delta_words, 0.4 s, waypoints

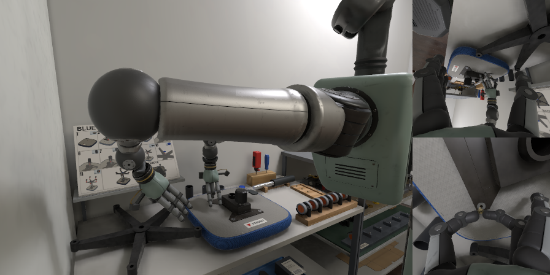R 15 479 1044, 1 100 -1, 22 -1 -98, 5, tips 0 -13 129, 23 91 138, 0 10 131, -23 91 138. L -132 345 691, 33 84 43, -80 0 60, 126, tips 0 76 145, 23 -74 147, 0 -74 147, -23 -74 147. Base. Camera 568, 0 17 99, 100 2 0

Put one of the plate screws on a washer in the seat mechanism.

R left 1 down 7 near 2 tipnear 3 tipright 3 close 5t500502499i500500500m500496498r500503497 L right 0 B500500500
